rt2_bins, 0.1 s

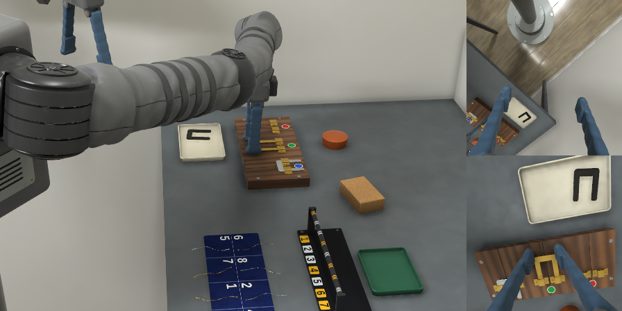R 695 -132 838, -2 3 -100, 77 64 0, 39. L 474 130 1047, 0 0 -100, 22 98 0, 124. Camera -567 -944 1672, 71 49 -50, 57 -82 1

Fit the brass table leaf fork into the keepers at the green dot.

0 130 125 128 127 127 128 193 128 128 128 128 128 128 0
